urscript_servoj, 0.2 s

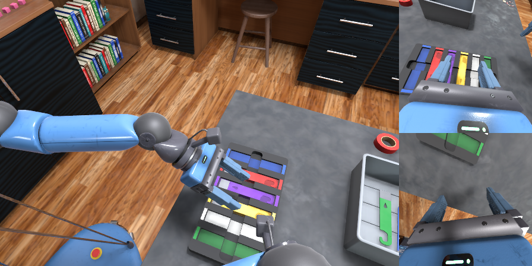R joints 15 10 106 0 -115 92, 468 -316 124, 0 0 -100, 96 -28 0, 94. L joints -29 7 87 24 -41 151, 554 -118 104, 56 -62 -55, -74 -67 0, 63. Torso joints 732. Camera 381 -310 616, 26 57 -78, 89 -45 -3
servoj([0.2531, 0.1680, 1.8455, 0.0026, -2.0114, 1.6074]) # right
rq_move(0) # right
servoj([-0.5100, 0.1203, 1.5241, 0.4174, -0.7242, 2.6379]) # left
rq_move(84) # left
set_torso([0.732])

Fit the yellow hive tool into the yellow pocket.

servoj([-0.4927, 0.0681, 1.6709, 0.3970, -0.8194, 2.6704]) # left
rq_move(0) # left
